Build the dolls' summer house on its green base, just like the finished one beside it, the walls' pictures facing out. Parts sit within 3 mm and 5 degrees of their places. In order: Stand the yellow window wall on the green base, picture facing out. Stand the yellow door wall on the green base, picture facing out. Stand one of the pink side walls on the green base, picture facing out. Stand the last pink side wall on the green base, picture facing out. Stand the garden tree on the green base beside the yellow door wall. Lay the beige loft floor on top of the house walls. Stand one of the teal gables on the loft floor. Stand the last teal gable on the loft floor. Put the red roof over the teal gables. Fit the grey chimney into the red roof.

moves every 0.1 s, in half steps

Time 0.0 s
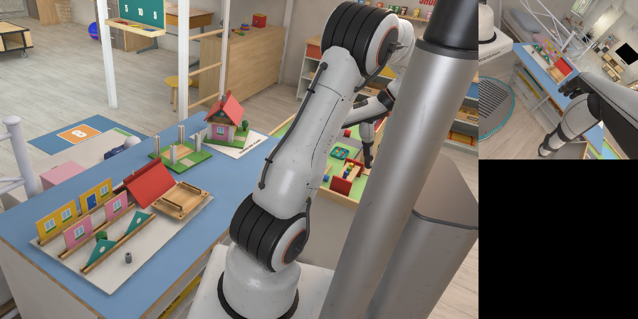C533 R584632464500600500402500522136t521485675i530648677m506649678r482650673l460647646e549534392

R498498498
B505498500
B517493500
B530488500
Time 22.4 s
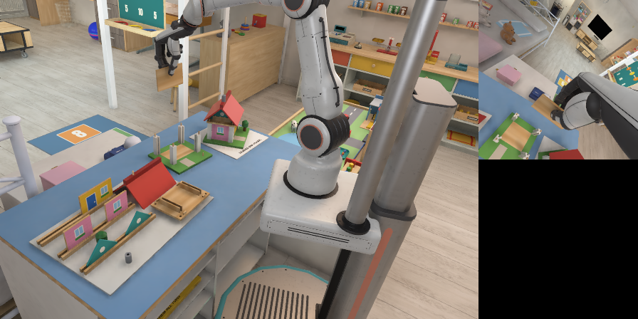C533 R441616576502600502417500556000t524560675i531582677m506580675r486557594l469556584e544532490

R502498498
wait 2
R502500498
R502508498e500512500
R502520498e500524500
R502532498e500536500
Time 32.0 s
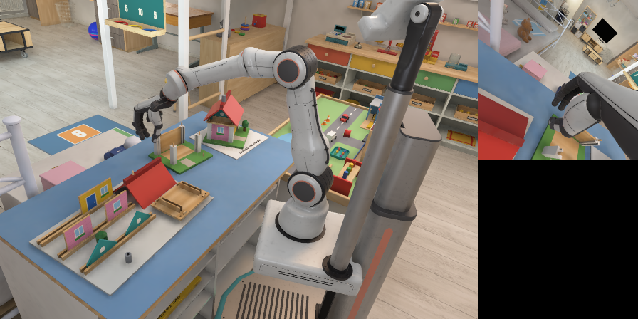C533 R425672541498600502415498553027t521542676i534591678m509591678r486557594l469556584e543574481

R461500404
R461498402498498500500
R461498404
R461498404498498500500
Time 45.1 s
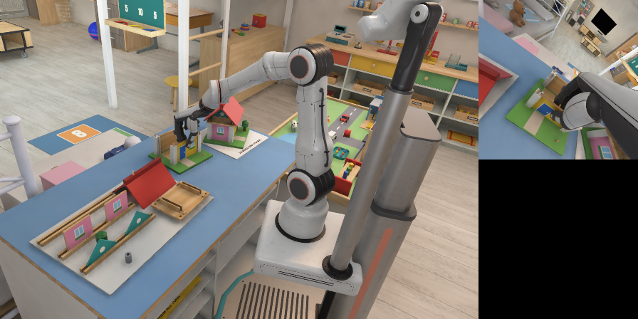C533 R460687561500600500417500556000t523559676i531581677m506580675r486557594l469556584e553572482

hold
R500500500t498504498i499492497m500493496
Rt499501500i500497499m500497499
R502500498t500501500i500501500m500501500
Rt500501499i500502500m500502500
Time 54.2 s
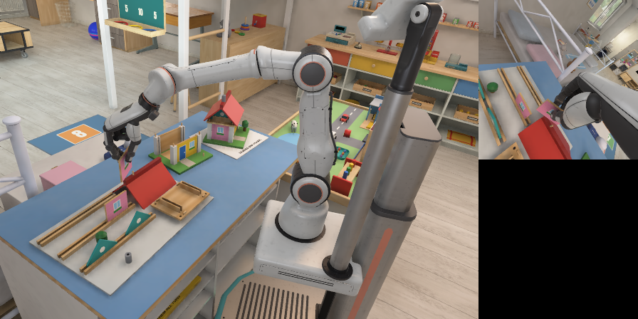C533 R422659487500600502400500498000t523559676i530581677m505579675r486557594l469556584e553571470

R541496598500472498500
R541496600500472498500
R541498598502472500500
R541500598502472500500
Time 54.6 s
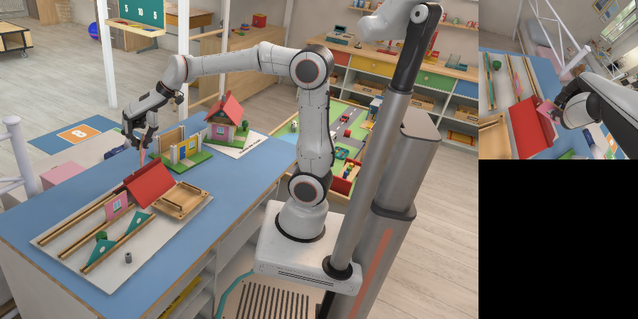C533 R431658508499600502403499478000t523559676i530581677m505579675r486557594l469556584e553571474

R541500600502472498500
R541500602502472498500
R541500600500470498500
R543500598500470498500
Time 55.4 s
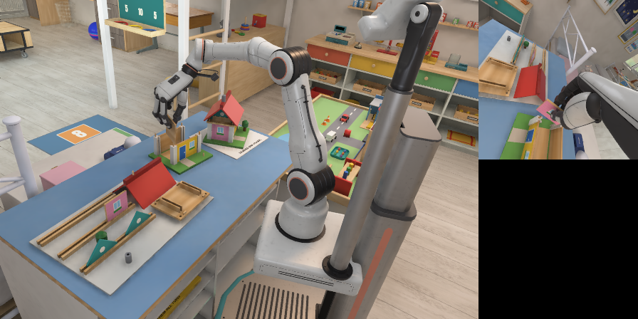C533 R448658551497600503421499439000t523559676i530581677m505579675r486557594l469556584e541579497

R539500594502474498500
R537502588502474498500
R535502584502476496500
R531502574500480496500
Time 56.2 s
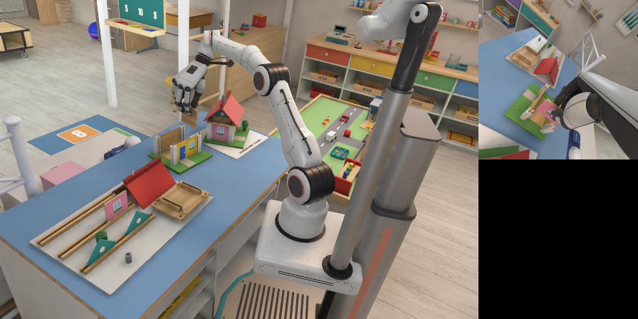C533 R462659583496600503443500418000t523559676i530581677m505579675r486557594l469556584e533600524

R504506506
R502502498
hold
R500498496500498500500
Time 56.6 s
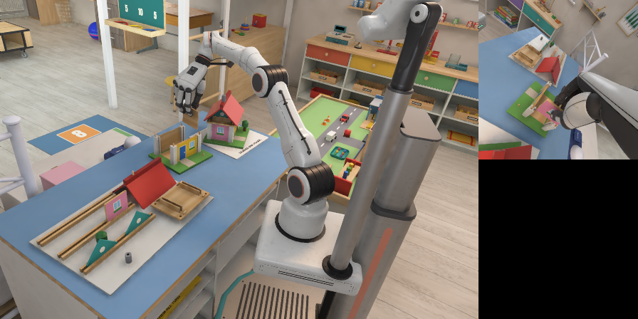C533 R462660584497600503443501418000t523559676i530581677m505579675r486557594l469556584e533601524

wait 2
R502498498
hold
R502498496
R502498494
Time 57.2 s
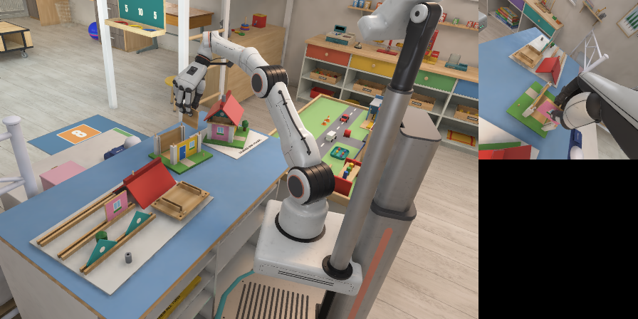C533 R462660584497600503444500417000t523559676i530581677m505579675r486557594l469556584e532602525

hold
hold
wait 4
R502500496
R500504496
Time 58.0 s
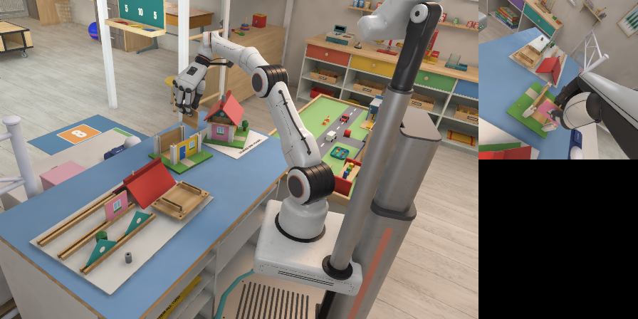C533 R462661583497600503444500417000t523559676i530581677m505579675r486557594l469556584e533601524

R500508496502498498500
R500508494
R500508494502498498500
R500508496
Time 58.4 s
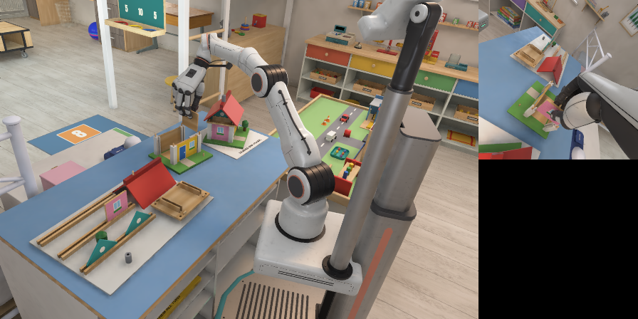C533 R462663583498600504445502417000t523559676i530581677m505579675r486557594l469556584e532601524

R500508498
R502504498
R502502498
R502502498
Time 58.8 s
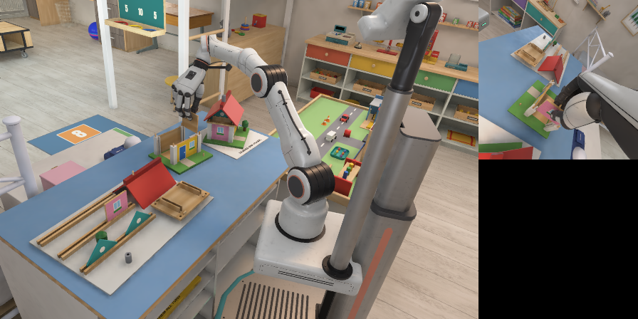C533 R462665583498600504445502416000t523559676i530581677m505579675r486557594l469556584e532601524

R502502498
R502502496
hold
R504500496
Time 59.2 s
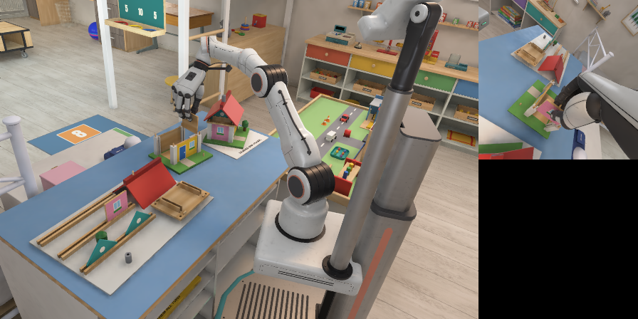C533 R462666583498600504445502416000t523559676i530581677m505579675r486557594l469556584e532601524

hold
R502500498498500498500
R498500500496500496500
R496502502496500494500
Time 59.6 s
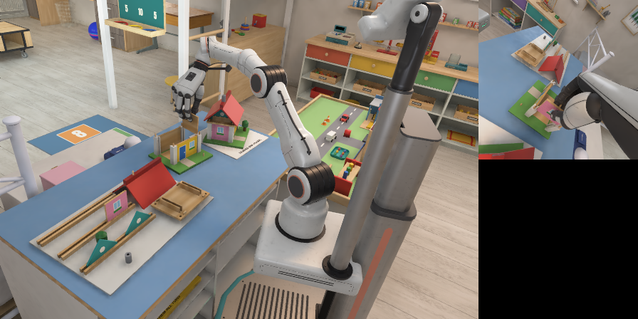C533 R462666583500600503445502416000t523559676i530581677m505579675r486557594l469556584e531602525

R498502502496500496500
R500502500498500498500
R502504498
hold
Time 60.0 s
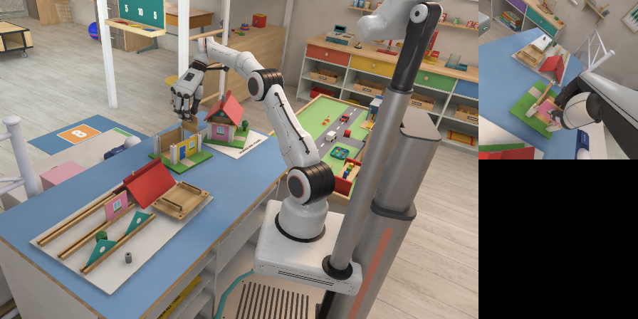C533 R461667583502600501445502416000t523559676i530581677m505579675r486557594l469556584e530605527

hold
hold
hold
R502508498
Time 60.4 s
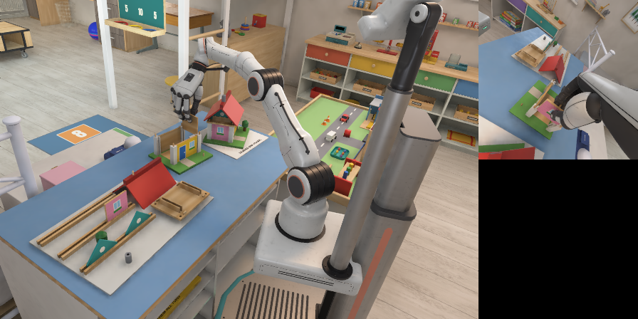C533 R461667583502600501445502416000t523559676i530581677m505579675r486557594l469556584e530605526

R502520498
R500536498
R500548496
R502554498
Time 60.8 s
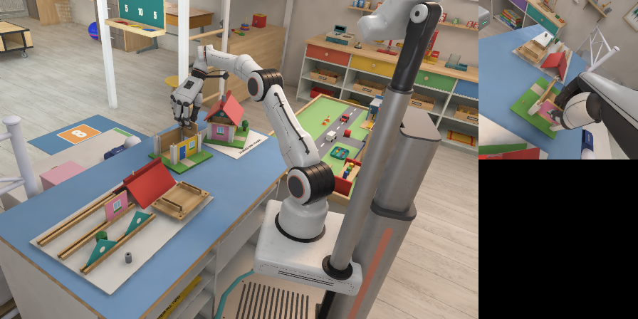C533 R461677583502600501445502416000t523559676i530581677m505579675r486557594l469556584e529606527

R502552498
R502544498
R502534496
R502518498
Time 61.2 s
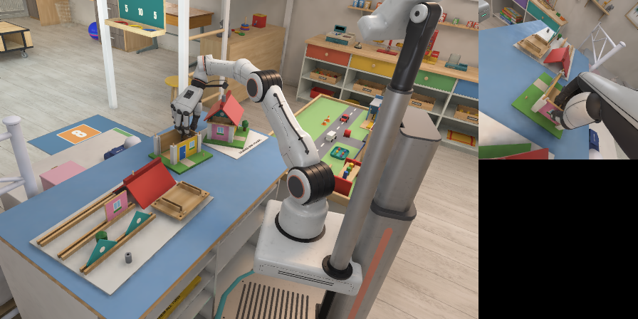C533 R461686583502600501445502416000t523559676i530581677m505579675r486557594l469556584e529607527

R502508498
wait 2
Rt501518493i499491497m501493496
R502500498t500506498i500497499m500497499
Rt500499500i500501500m500501500
R502498498t500499500i500501500m500501500
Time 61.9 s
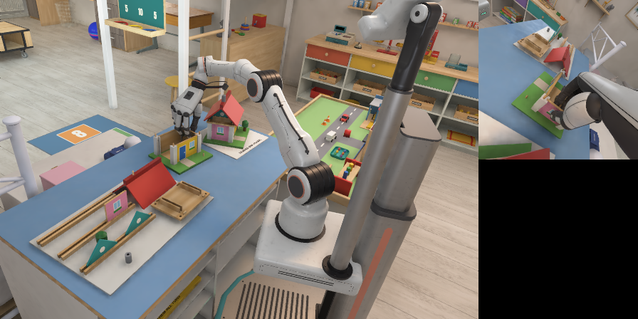C533 R461687583502600501445502416002t523557676i530582677m505580675r486557594l469556584e529607527

Rt500499500i500502500m500502500
R502494498t500498500i500502500m500502500
R502484498t500493500i500506500m500507501
R500472496t499487500i501509501m502511502
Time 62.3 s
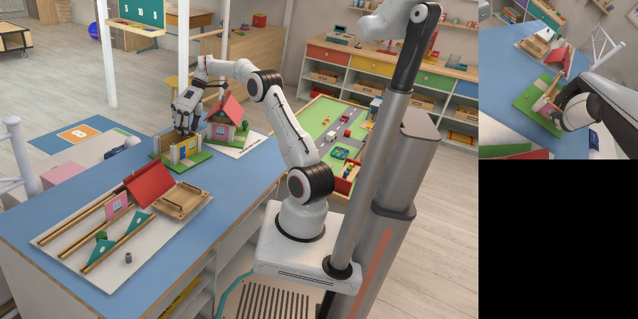C533 R461686583502600501445502416009t523554676i530586677m505584675r486557594l469556584e529607527

R498458494t499488500i502507501m503509502
R496448486500504500500i503502500m503504501
R492452470500510500500i502499500m502500501
R486464454500516500500
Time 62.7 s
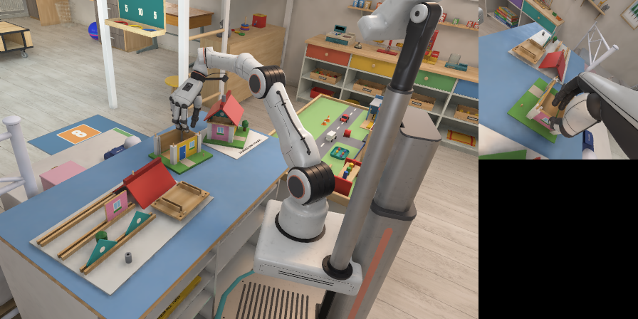C533 R460676579502600501441502419028t522542676i533591678m508592678r486557594l469556584e530602524

R481476438500522500500
R477482426500526500500
R473484416500530500500
R471486410500532502500
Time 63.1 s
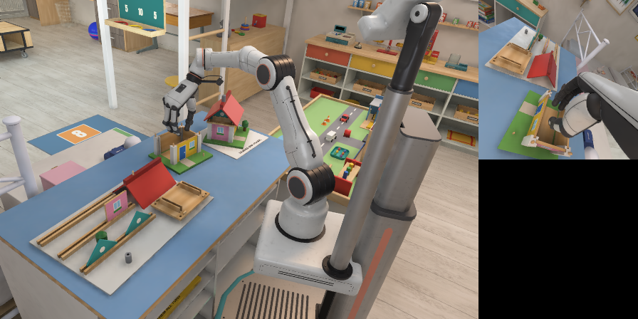C533 R454673565503600500428502431028t522542676i533591678m509591678r486557594l469556584e534589511

R469490404500534502500
R469494398502536502500
R467496396502536502500
R465496394500536504500
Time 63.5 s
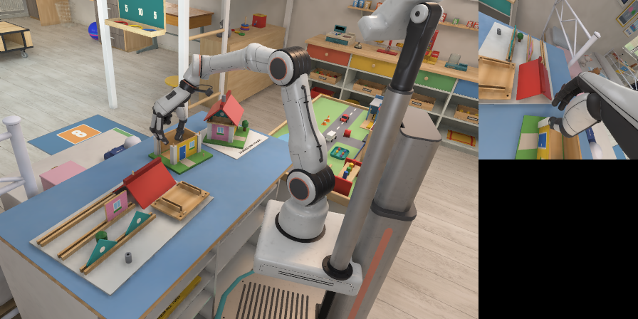C533 R446672541503600500410503456028t522542676i533591678m509591678r486557594l469556584e541578494

R465496394500538504500
R465496394502538502500
R465496394502538502500
R465498396500536504500
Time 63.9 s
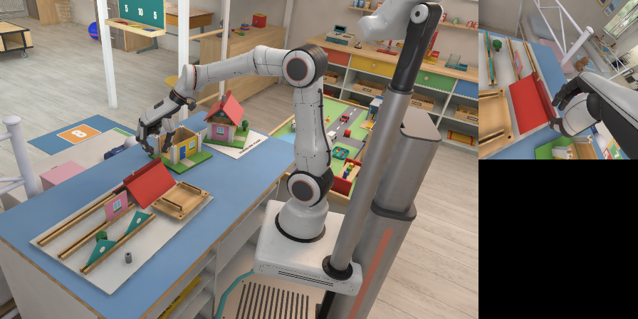C533 R439671521503600500402502479028t522542676i533591678m509591678r486557594l469556584e549572479

R467496402500534504500
R471496410502530502500
R473496418502528502500
R475498424500526502500
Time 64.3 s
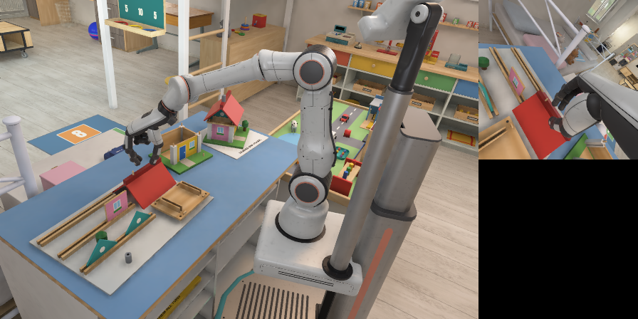C533 R431671500501600500400501506028t522542676i533591678m509591678r486557594l469556584e554571472

R475498430500524504500
R477500432500524502500
R479500432500524502500
R477498430500524500500
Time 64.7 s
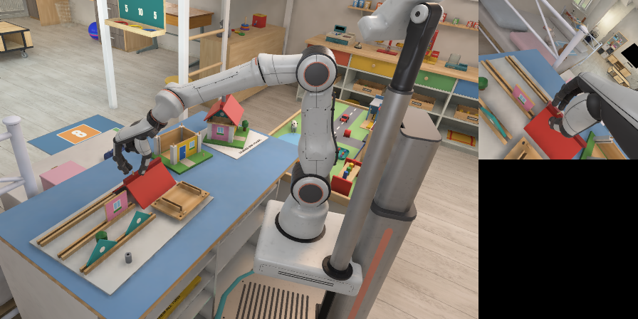C533 R425671485500600500403500524028t522542676i533591678m509591678r486557594l469556584e555571469

R475500426500526500500
R475502424500528502500
R475504424500528502500
R477510428500526500500
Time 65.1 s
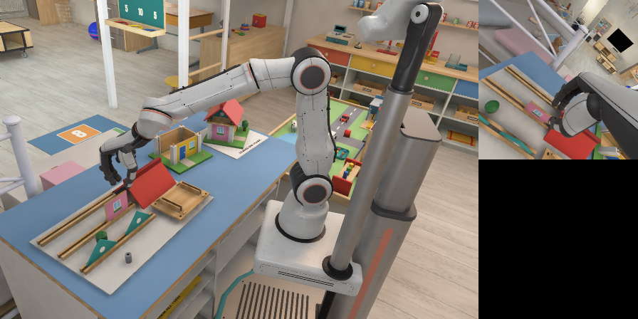C533 R419672468500600500410500544028t522542676i533591678m509591678r486557594l469556584e549572465

R482510450500518500500
R492510474500510500500
R498504492
hold
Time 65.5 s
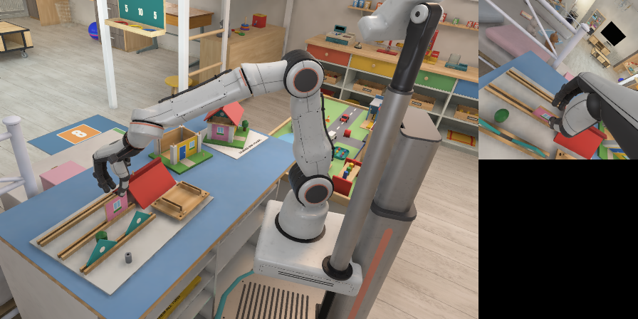C533 R417674462500600501413500550028t522542676i533591678m509591678r486557594l469556584e544573463

R502498502498500502500
hold
hold
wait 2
R502498502
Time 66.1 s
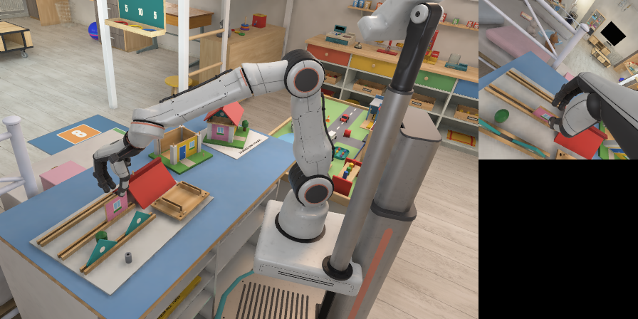C533 R417674463500600500413500550028t522542676i533591678m509591678r486557594l469556584e544573463

R502498504
hold
hold
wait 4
R502506502
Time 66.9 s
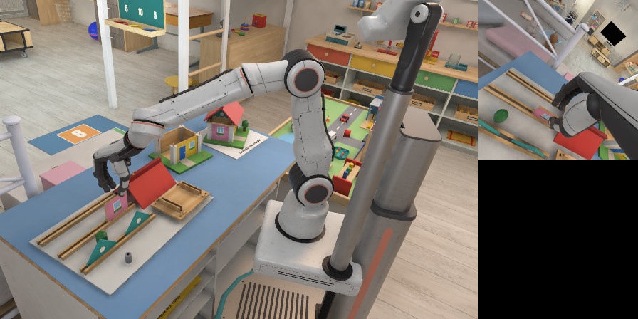C533 R417674463500600500413500550028t522542676i533591678m509591678r486557594l469556584e544573463

R502518502
R500534502
R502544502
R502546502
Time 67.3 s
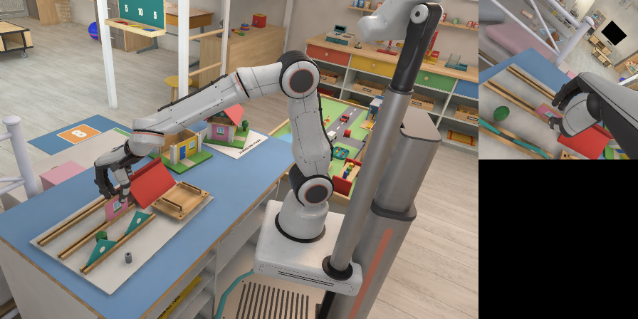C533 R417682463500600500413500550028t522542676i533591678m509591678r486557594l469556584e541574463

R502538502500500500500
R502526500
R502514500
hold
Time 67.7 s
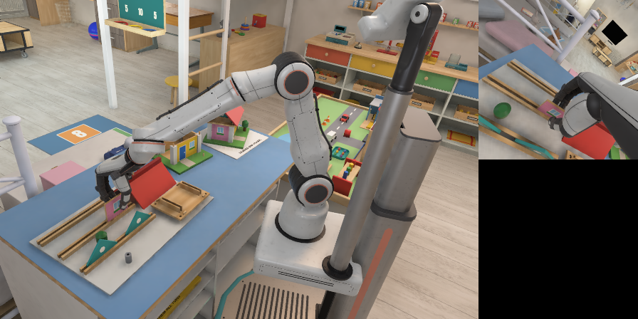C533 R417688463500600500413500550028t522542676i533591678m509591678r486557594l469556584e538575463

hold
hold
R502498502t500510500i497493499m498491497
hold
Rt501512499i498493498m498492497
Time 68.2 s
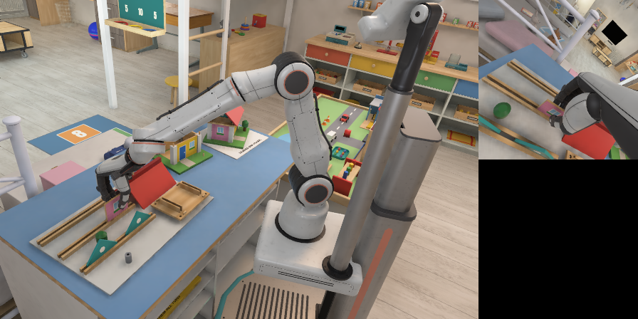C533 R417688463500600500413500550014t522549676i531585677m507584675r486557594l469556584e538575463

Rt502514498i499492498m499492498
Ri499493498m500493498
Rt502511498i500494499m500493498
Rt502517495i500493499m500492497
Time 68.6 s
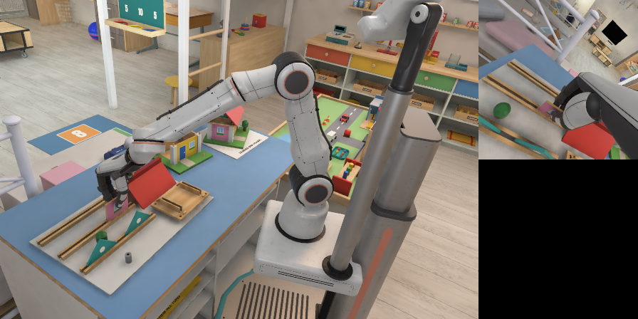C533 R417688463500600500413500550002t523557676i530580676m506580675r486557594l469556584e539575463

Rt502522492m500491496
Rt502524491i499491497m501490495
Rt502524490i499490496
Rt502525490
hold
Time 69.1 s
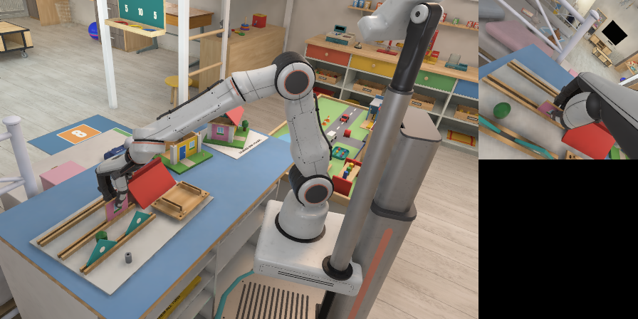C533 R417688463500600500413500550000t523559676i531580677m506580675r486557594l469556584e539575463

R502498500
R502490500
R502480502
R502458504500502500500
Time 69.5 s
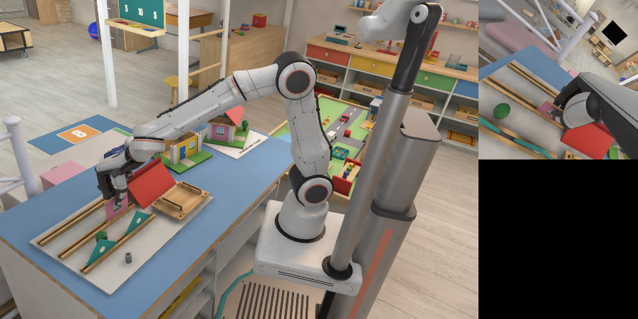C533 R417685463500600500413500550000t523559676i531580677m506580675r486557594l469556584e539574463

R504442510500506500500
R506428520500512500500
R508424532500516500500
R512426546500522500500
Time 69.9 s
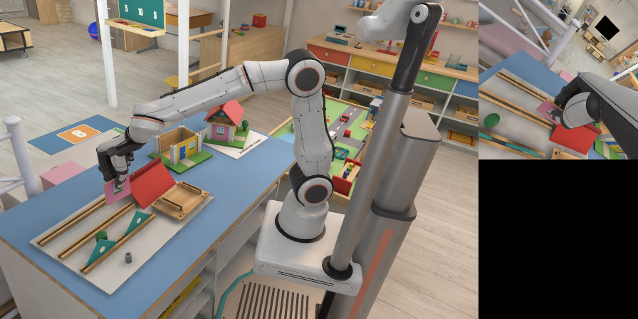C533 R418670468500600500419500558000t523559676i531581677m506579675r486557594l469556584e545573464

R515440558500530500500
R515454566500534500500
R515464570500536500500
R517474572500536500500
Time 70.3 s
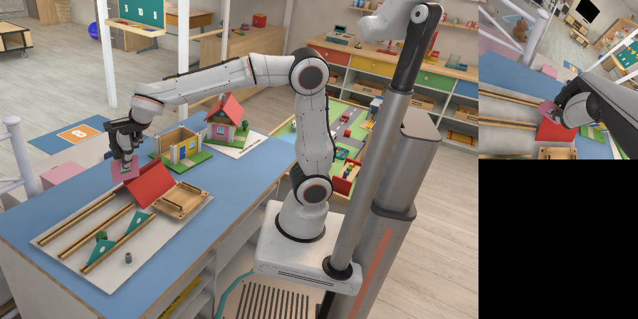C533 R421661480499600499433500574000t523559676i531581677m506579675r486557594l469556584e548572465

R517480572500536500500
R519486572502536500500
R517494572502538500500
R517498572502538500500
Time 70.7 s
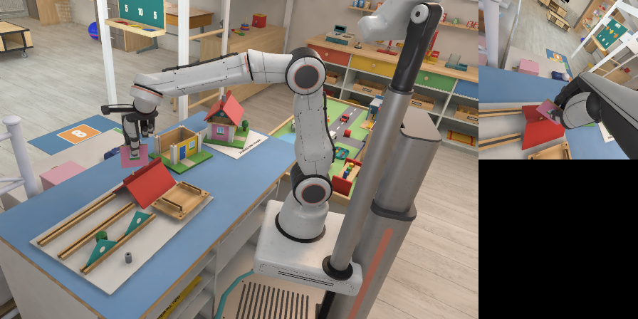C533 R425658497498600499459500591000t523559676i531581677m506579675r486557594l469556584e547572467

R517500574502538500500
R517500572502536500500
R517500572502536500500
R517500572502536500500
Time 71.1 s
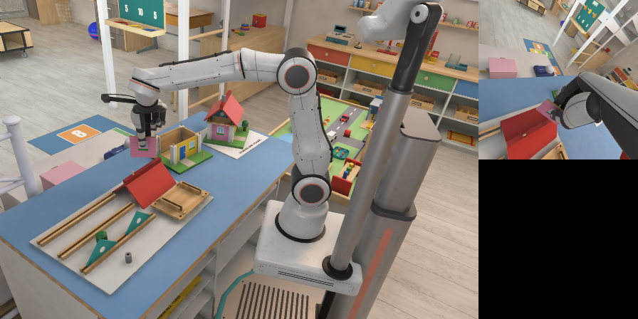C533 R429658513497600499485500599000t523559676i531581677m506579675r486557594l469556584e542573469

R519500572502536500500
R519500572502538500500
R517500570502538500500
R517500572502538498500
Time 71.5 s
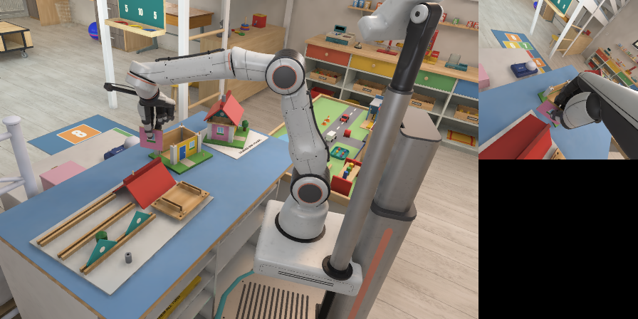C533 R433658528496600500513500599000t523559676i531581677m506579675r486557594l469556584e536576473

R517500570502536500500
R517500572502536500500
R519498570502536500500
R517500568502536500500
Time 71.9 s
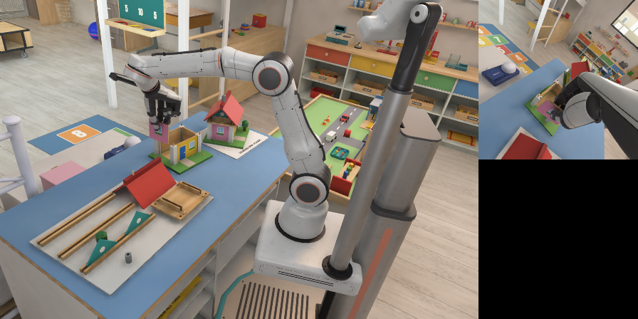C533 R436658543496600502540500592000t523559676i531581677m506579675r486557594l469556584e529579478

R517502564502532500500
R514504550502526500500
R510506536502520500500
R506506520
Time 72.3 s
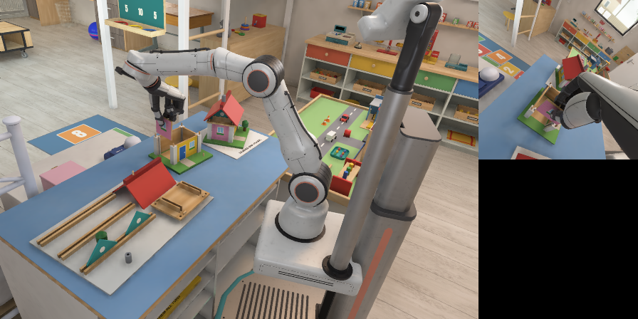C533 R439659553496600503556500583000t523559676i531581677m506579675r486557594l469556584e523584484

R504506510500504500500
hold
hold
R502498498
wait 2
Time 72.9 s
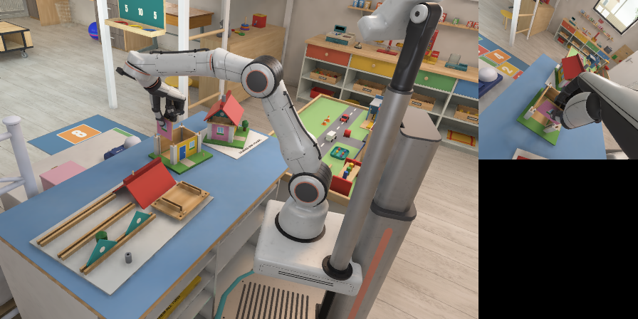C533 R439660554496600503556500583000t523559676i531581677m506579675r486557594l469556584e522584484

hold
hold
R502498498
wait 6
R502502500
R502506500500498502500
R504508500
